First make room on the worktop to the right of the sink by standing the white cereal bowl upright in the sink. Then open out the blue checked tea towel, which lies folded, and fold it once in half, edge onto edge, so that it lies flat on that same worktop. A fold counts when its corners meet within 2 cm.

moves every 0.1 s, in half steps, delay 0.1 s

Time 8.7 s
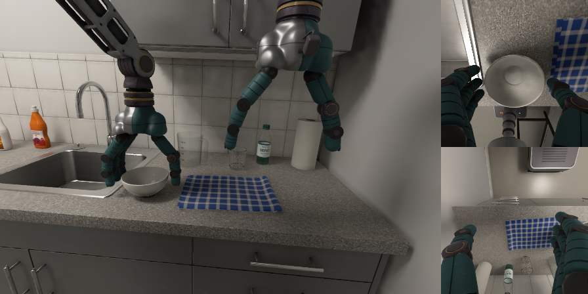C517 R542527361500600500400500508201t500381732i537616735m500616735r463616735e523381266 L444576399500600500600500493175t500603732i537400735m500400735r463400735e400419322

Rt500509500i500491500m500491500r500491500 Lt500488500i500509500m500509500r500509500
Rt500511500i500489500m500488500r500488500 Lt500487500i500512500m500512500r500512500
Rt500510500i500489500m500489500r500489500 Li500512500m500512500r500512500
Rt500508499i500489499m500489499r500489499 Li500512500m500512500r500512500
Rt500507499i500489499m500489499r500489499 Lt500497500i500512500m500512500r500512500
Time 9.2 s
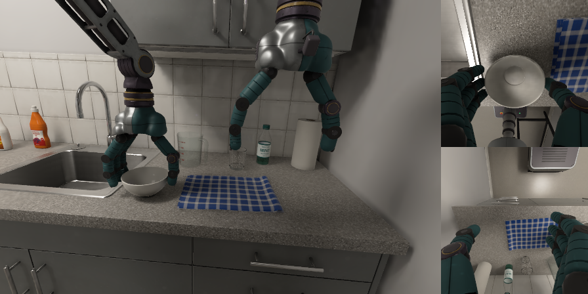C517 R542527361500600500400500508178t500394732i537601735m500601735r463601735e523381266 L444576399500600500600500493147t500590732i537415734m500415734r463415734e400419322

Rt500506500i500489500m500489500r500489500 Lt500495500i500512500m500512500r500512500
Rt500507500i500488500m500488500r500488500 Lt500493500i500505500m500499500r500505500
Rt500508500i500487500m500487500r500487500 Lt500504500i500505500r500505500
Rt500509500i500488500m500488500r500488500 Lt500498500i500501500m500504500r500501500
Rt500509499i500488500m500488500r500488500 Lt500493501i500504500m500510500r500504500
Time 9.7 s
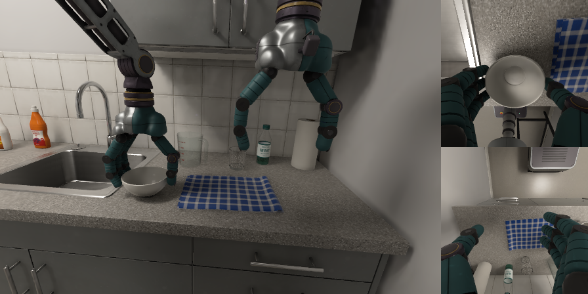C517 R542527361500600500400500508149t500405732i537582734m500582734r463582734e523381266 L444576399500600500600500493145t500590732i537425734m500417734r463425734e400419322

Rt500509499i500488500m500488500r500488500 Lt500486501i500505500r500505500
Rt500510500i500488500m500488500r500488500 Lm500508501
Rt500511500i500488500m500488500r500488500 Lt500483500i500509500m500513500r500509500
Rt500512500i500488500m500488500r500488500
Rt500512500i500488500m500488500r500488500 Lt500485500
